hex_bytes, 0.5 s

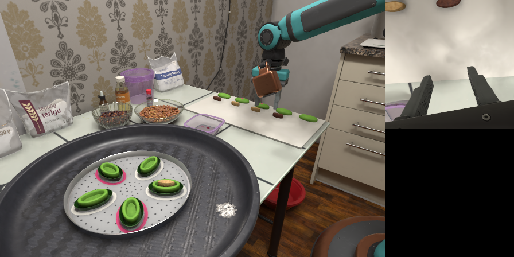R 251 350 846, -1 100 -1, 85 0 -52, 54. Camera 449, -1 46 89, 100 2 0

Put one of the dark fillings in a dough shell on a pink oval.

C1C8CE9737FB80F91A832
